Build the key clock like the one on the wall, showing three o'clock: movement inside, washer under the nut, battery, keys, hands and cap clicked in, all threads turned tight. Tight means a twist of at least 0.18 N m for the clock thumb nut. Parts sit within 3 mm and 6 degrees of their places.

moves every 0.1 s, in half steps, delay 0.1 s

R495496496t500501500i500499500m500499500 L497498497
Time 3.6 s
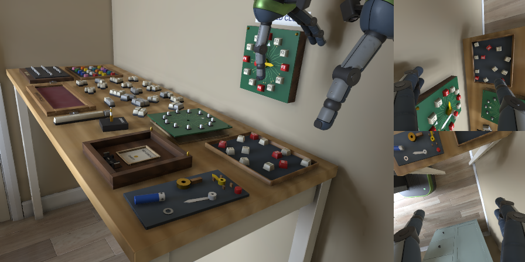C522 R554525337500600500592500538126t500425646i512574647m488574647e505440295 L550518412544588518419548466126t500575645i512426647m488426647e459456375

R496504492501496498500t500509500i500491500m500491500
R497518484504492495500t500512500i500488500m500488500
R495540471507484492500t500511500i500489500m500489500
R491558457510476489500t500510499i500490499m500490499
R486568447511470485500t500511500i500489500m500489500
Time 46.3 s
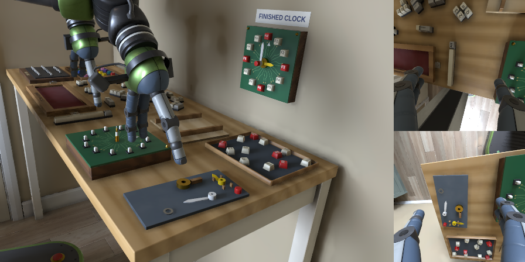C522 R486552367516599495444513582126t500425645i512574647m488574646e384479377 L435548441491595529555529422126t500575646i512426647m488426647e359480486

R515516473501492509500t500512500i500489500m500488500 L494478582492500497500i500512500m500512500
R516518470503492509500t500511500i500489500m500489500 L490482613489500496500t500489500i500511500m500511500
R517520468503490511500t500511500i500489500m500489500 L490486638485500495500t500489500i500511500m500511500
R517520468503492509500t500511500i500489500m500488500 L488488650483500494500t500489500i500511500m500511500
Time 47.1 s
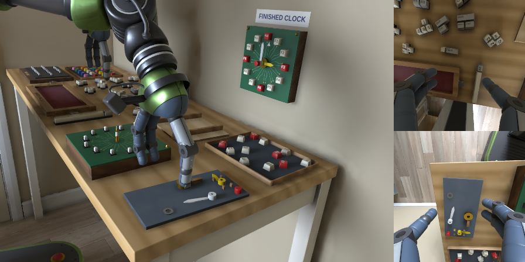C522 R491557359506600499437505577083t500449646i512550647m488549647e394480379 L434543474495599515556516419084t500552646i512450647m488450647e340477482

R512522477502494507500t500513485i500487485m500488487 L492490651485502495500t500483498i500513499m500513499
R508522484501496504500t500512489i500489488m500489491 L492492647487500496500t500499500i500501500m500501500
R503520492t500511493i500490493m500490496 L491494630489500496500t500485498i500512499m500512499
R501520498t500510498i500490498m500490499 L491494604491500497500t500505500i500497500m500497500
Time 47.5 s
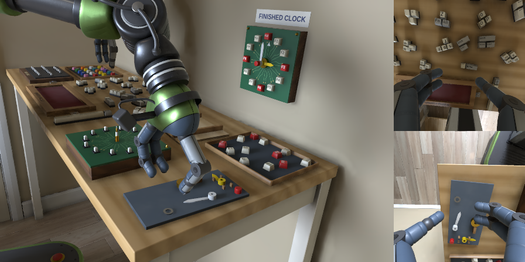C522 R494562354501600500433500574050t500465634i512533635m488531633e400480378 L433542500498600505556505417061t500539645i512461647m488461647e348478473

R498520499500500500500t500512499i500488499m500489499 L493496565
R498520499t500502499i500499499m500499499 L496496530
R498516499t500505498i500497499m500496499 L497498508
R498512499t500502500i500498500m500499500
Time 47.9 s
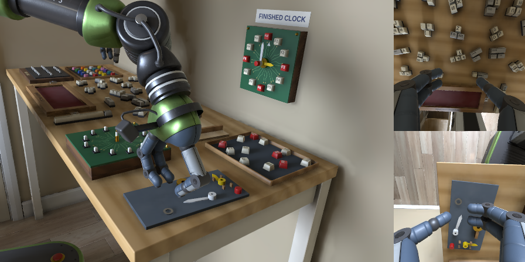C522 R494566353500600500432500574024t500479629i512521630m488519630e402480378 L432541516500600499556499417064t500541645i512460647m488460647e356480475

R498508499t500505498i500496499m500496499
Rt500507497i500494498m500495498
Rt500500501i500499501m500500501
Rt500502500i500498500m500499500
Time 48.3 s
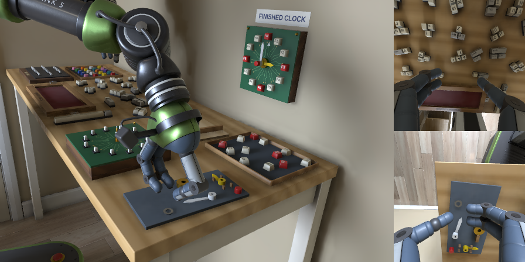C522 R494568353500600500433500574018t500483627i512518629m488517629e403480378 L432541516500600500556500417066t500542645i512459647m488459647e356480475

Rt500499503i500499502m500500502
R498500499t500502500i500498500m500498500 Lt500496500i500504500m500504500
R501514498t500499502i500499501m500500501 Lt500488500i500512500m500512500
R501530498t500499500 Lt500488500i500512500m500512500
R501536498 Lt500496500i500503500m500503500
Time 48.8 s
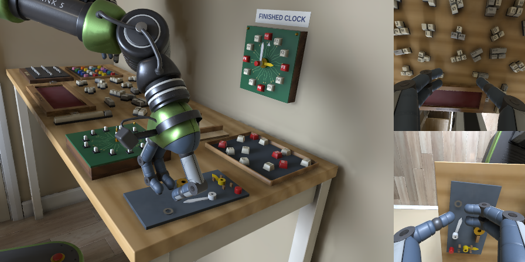C522 R494568353500600500433500574015t500484629i512516630m488516630e403480378 L432541516500600500556500417062t500540645i512461647m488461647e356480475

R498532499 Lt500484496i500513497m500513497
R498522499 Lt500496499i500503499m500503499
R498514499 Lt500485496i500512497m500512497
Lt500505502i500497501m500497501
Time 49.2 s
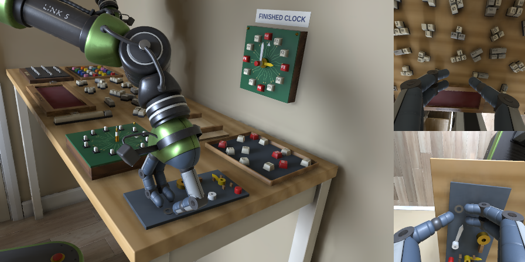C522 R495574353500600500433500574016t500483629i512516631m488516631e406480378 L432541516500600500556500417035t500526644i512473646m488473646e356480475

hold
Rt500500501 Li500495502m500495502
hold
hold
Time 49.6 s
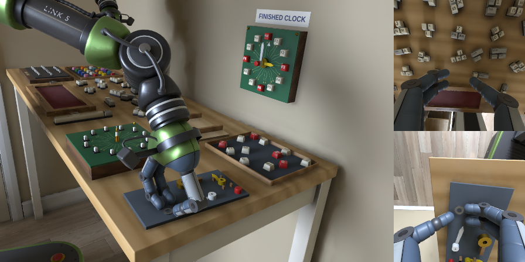C522 R495575353500600500433500574016t500483629i512516631m488516631e406480377 L432541516500600500556500417038t500528645i512473646m488473646e356480475

Rt500503501i500496500m500496500
Rt500504501i500495500m500495500
Rt500504501i500495500m500495500
Rt500505500i500495500m500495500
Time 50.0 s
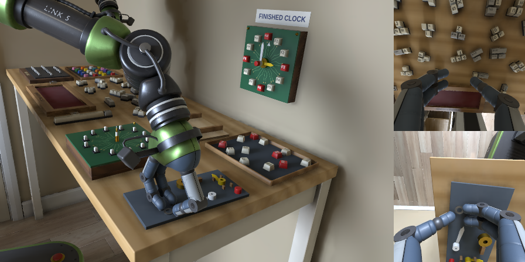C522 R495575353500600500433500574010t500485630i512513631m488513631e406480377 L432541516500600500556500417039t500529645i512472647m488472647e356480476

Rt500505500i500495500m500495500
R496502501t500505500i500495500m500495500
Rt500500499i500499499m500495500
Rt500502498i500497498m500499499
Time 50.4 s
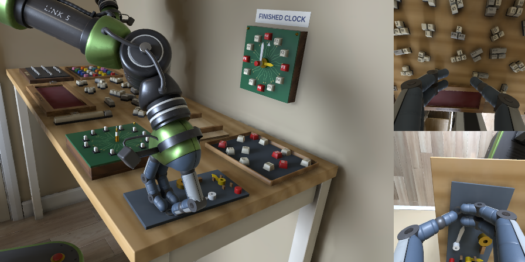C522 R495574353500600500433500574004t500488630i512510632m488507631e406480377 L432541516500600500556500417039t500529645i512472647m488472647e356480476

Rt500504497i500496497m500499498
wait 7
R496498501
R495494503499498502500
R495488503
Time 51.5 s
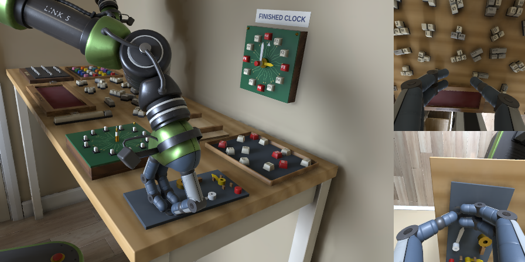C522 R495575353500600500433500574003t500488629i512510631m488506629e406480377 L432541516500600500556500417039t500529645i512472647m488472647e356480475

R497478503
R490464511500494500500
R480452527500484500500
R464444551500470500500
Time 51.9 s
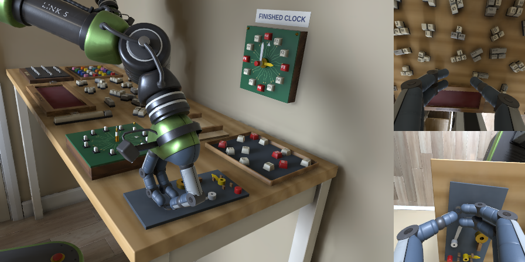C522 R494572353499600500431500573003t500488629i512511632m488506629e404480378 L432541516500600500556500417039t500529645i512472647m488472647e356480476

R450442574501458498500
R436452591500448500500
R428466603500440500500
R424482608502436501500
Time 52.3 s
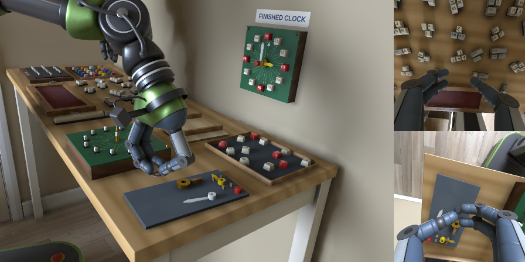C522 R487562364500600499417500556003t500488629i512511632m488506629e390480379 L432541516500600500556500417039t500529645i512472647m488472647e356480475

R423490612502434501500
R424494614502434501500
R424494614502434501500
R426492610504436501500
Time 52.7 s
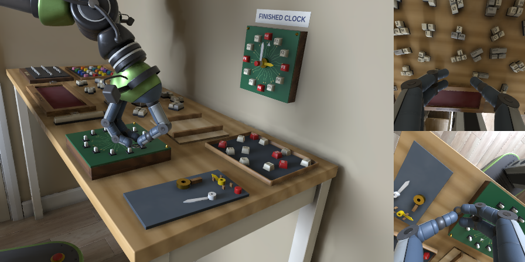C522 R474560383500600499402500521003t500488629i512511632m488506629e376477374 L432541517500600500556500417039t500529645i512472647m488472647e356480476

R429490601504440501500
R443494582502452501500
R459498560502466501500
R477502532502482501500
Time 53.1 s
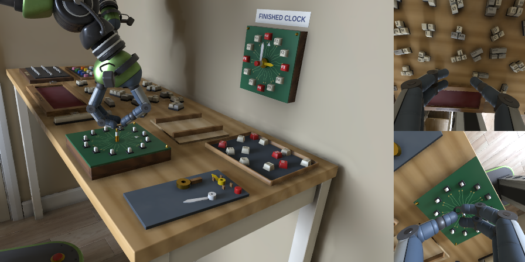C522 R463558401500600499401500486003t500488629i512511632m488506629e371475365 L432541517500600500556500417039t500529645i512472647m488472647e356480476

Rt500503499i500494497
R497502503
hold
hold
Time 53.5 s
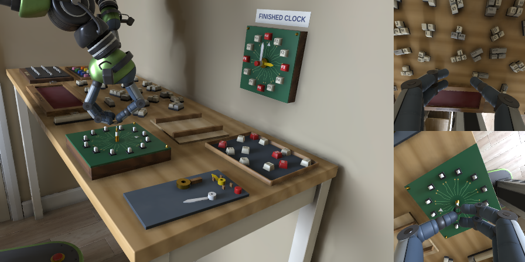C522 R460558405500600499402499478003t500488630i512510631m488506629e371474362 L432541516500600500556500417039t500529645i512472647m488472647e356480476

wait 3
R500500500
hold
hold
R501504503503500497500 Lt500495500i500505500m500505500
R501508503506500496500
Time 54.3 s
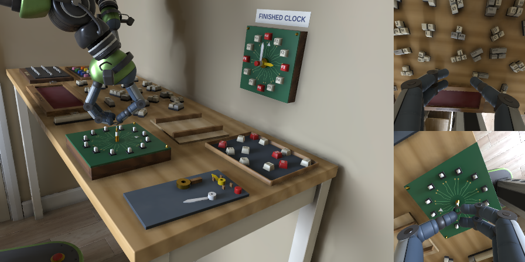C522 R460559405499600500402499478003t500488630i512510631m488506629e372474362 L432541517500600500556500417039t500529645i512472647m488472647e356480476

R501516503 Lt500495500i500505500m500505500
R500522500 Lt500495500i500505500m500505500
R500526500 Lt500495500i500505500m500505500
R498526499 Lt500495500i500505500m500505500
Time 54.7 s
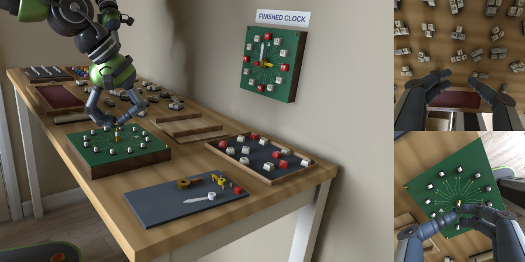C522 R461561406501600502402502478003t500488630i512510631m488506629e372474363 L432541516500600500556500417028t500523645i512478647m488478647e356480476

R498522499 Lt500495500i500505500m500505500
R498520499 Lt500495500i500505500m500505500
R500518500 Lt500495500i500505500m500505500
R498518499 Lt500495500i500505500m500505500
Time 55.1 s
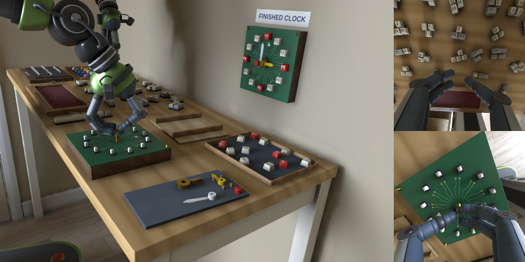C522 R461565406501600502402502478003t500488630i512510631m488506629e373475363 L432541517500600500556500417016t500517645i512484647m488484647e356480476

R498516499t500504498i500497499 Lt500498500i500502500m500502500
R500516500 Lt500492497i500506498m500506498
R500512500 Lt500498500i500503500m500503500
Rt500502499 Lt500493497i500506498m500506498
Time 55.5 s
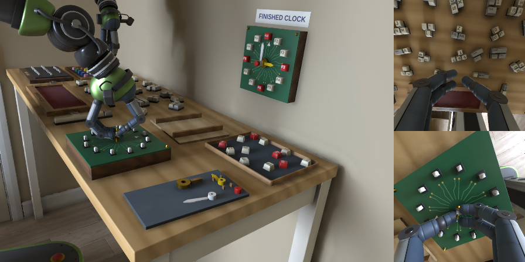C522 R460568406501600502402502478000t500490629i512509630m488506629e374475364 L431541516500600500556500417007t500512645i512488646m488488646e356480476

Ri500496497 Lt500488494i500510496m500510496
Lt500502501i500499501m500499501
hold
Rt500500501i500496498
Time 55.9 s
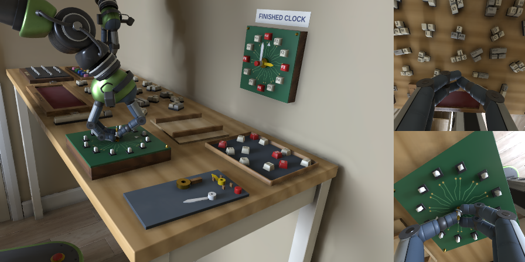C522 R461568406502600502402502478000t500492627i512509631m488506629e374475364 L432541517500600500556500417000t500504642i512495644m488495644e356480476

Ri500499499
R499494497t500499500i500501500m500501500
R497466497t500498500i500502500m500502500
R497436497t500496500i500503500m500504500
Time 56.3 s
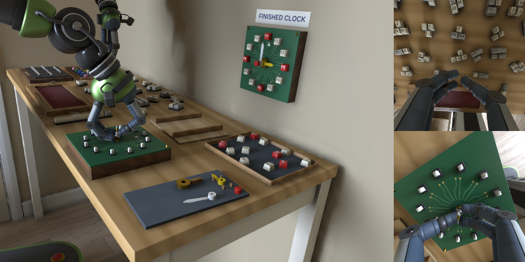C522 R461568406502600502402502478000t500491627i512510631m488506629e374475364 L432541517500600500556500417003t500511645i512490647m488490647e356480476

R498416499t500496500i500504500m500505500
R498422499t500491501i500509499m500512501
R498446499
R498474499t500493501m500508501
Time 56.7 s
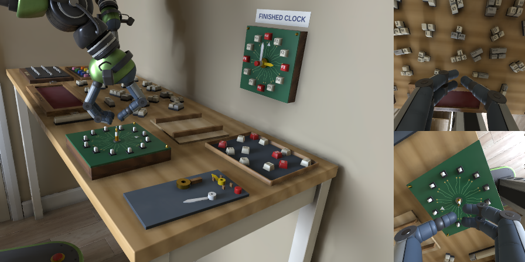C522 R461556406501600502402502478010t500486628i512515631m488512629e370474362 L432541516500600500556500417004t500511645i512490647m488490647e356480476

Rt500497501i500502500
Rt500498501
hold
Rt500499501m500501501
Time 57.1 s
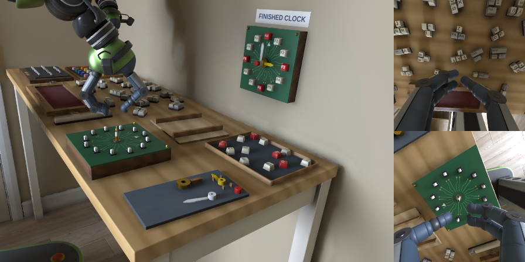C522 R461553406501600502402502478023t500480629i512520630m488519630e369474362 L432541517500600500556500417004t500511645i512490647m488490647e356480476

Rt500493507i500506506m500507507
Rt500476516i500523515m500523515
Rt500458516i500541516m500542516
Rt500458509i500546509m500546509
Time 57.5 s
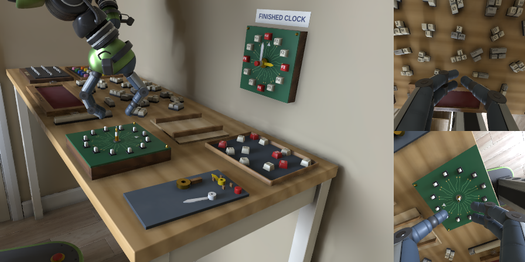C522 R461553406501600502402502478052t500465641i512534642m488533642e370474362 L432541517500600500556500417004t500511645i512490647m488490647e356480476

Rt500472502
Rt500484498i500516498m500516498
hold
hold
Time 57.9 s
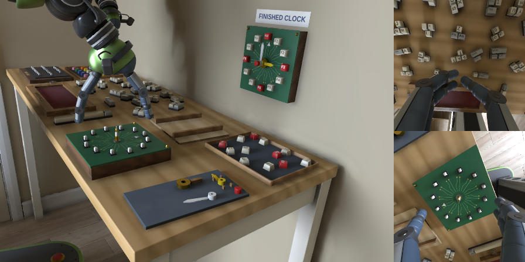C522 R461553406501600502402502478126t500427646i512573647m488573647e370474362 L432541517500600500556500417004t500511645i512490647m488490647e356480476

Ri500501500 B499499500
B494494500
B485484501
B475473502
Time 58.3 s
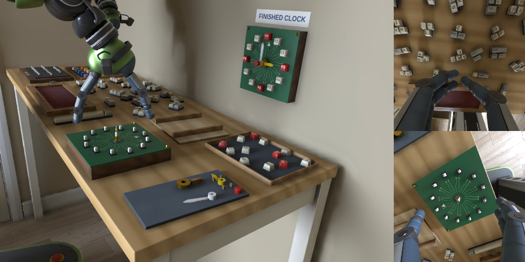C522 R460553405501600502402501478126t500425645i512574646m488574647e369474361 L431541516500600500556500417004t500511645i512490647m488490647e356480475

B466463503
B460457503
B458454504
B459456503
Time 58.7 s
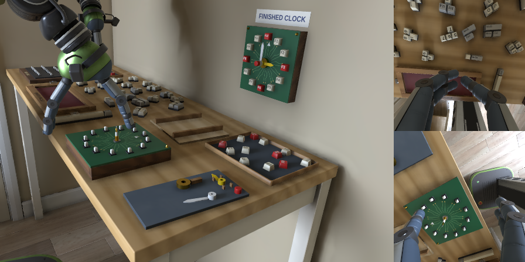C522 R451553386501600502403502477126t500425645i512574647m488574647e361473344 L421540496500600500557500418004t500511645i512490647m488490647e347480457

B464461503
B471469502
B481479502
B491490501
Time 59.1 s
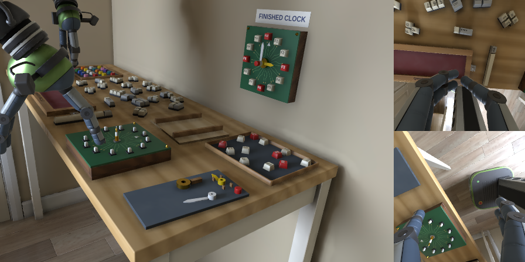C522 R443553366502600503403502477126t500425645i512574647m488574647e354474323 L412540476500600500557500418004t500511645i512490647m488490647e339480437

hold
hold
hold
hold
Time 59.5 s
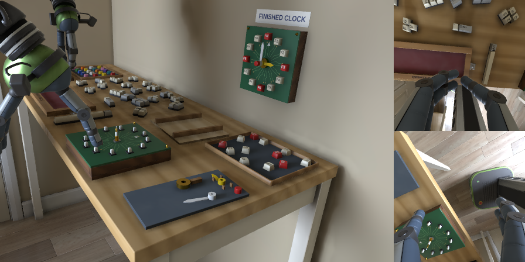C522 R443553366501600502403502476126t500425645i512574647m488574647e353474320 L412541476500600500558500418004t500511645i512490647m488490647e337480434

hold
hold
hold
hold
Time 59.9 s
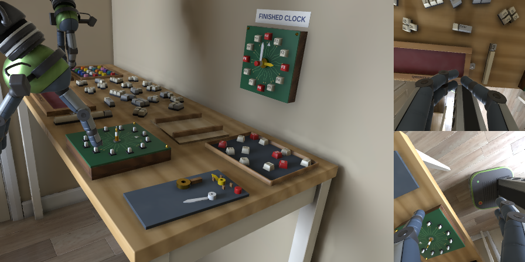C522 R443553366501600502403502476126t500425645i512574647m488574647e353474320 L412540476500600500557500418004t500511645i512490647m488490647e337480434

hold
R516500503500502500500t500504500i500496500m500497500
R530502504500506500500t500512500i500488500m500488500
R547504503500510500500t500512500i500488500
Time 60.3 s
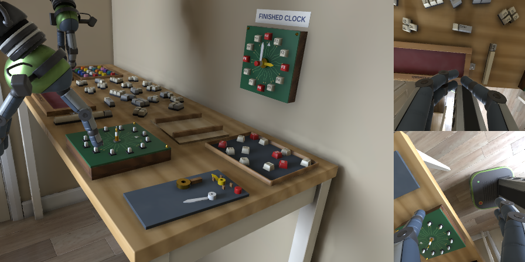C522 R444553366501600502403502477126t500428645i512571647m488572647e353474320 L412541476500600500557500418004t500511645i512490647m488490647e337480434

R554506503500510500500t500512500i500489500m500489500
R559504505500510500500t500511500i500489500m500489500
R559504507498510499500t500512500i500489500m500489500
R559504507498512499500t500512500i500489500m500489500
